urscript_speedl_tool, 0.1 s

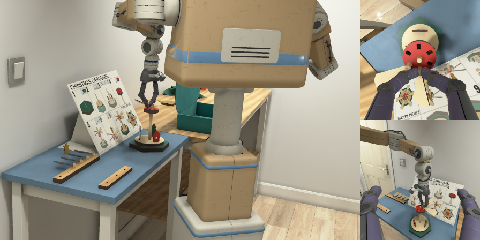R 175 215 2006, -98 7 -19, -18 2 98, 126, tips 0 -74 146, 0 74 147. L -98 483 1980, -2 100 3, -72 1 -70, 0, tips 0 8 145, 0 -8 146. Base. Camera 1467, 2 27 96, 100 -7 0

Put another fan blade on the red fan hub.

speedl(in_tool([0.000, 0.000, 0.000, 0.00, 0.00, 0.00]), a=5) # right
rq_move(0) # right
set_thumb([0.000, 0.000, 0.000]) # right
set_index([0.000, 0.000, 0.000]) # right
speedl(in_tool([-0.005, -0.013, 0.000, 0.02, 0.01, 0.61]), a=5) # left
rq_move(255) # left
set_thumb([0.000, 0.000, 0.000]) # left
set_index([0.000, 0.000, 0.000]) # left
set_base([0.000, 0.000, 0.00])
